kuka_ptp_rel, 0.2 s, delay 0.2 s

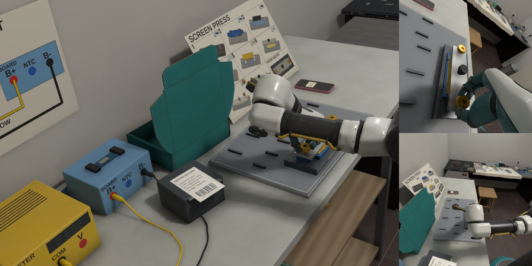R joints 32 1 61 -33 -111 115, 471 -345 74, 0 -1 -100, -53 -85 1, 21, tips 16 29 125, 24 64 126, 6 65 126, -10 43 56, -22 42 51. Torso joints 444. Base. Camera 167 634 771, 45 -72 -53, -88 -46 -12

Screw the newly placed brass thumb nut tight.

PTP_REL {A1 -2.17, A2 -0.14, A3 3.58, A4 -1.17, A5 2.13, A6 -5.65}
GRIP(19.4)
SET_thumb({thumb_x -1.5, thumb_y -11.1, thumb_z 3.1})
SET_index({index_x 0.8, index_y 8.2, index_z 2.1})
SET_middle({middle_x 0.2, middle_y 5.9, middle_z 2.1})
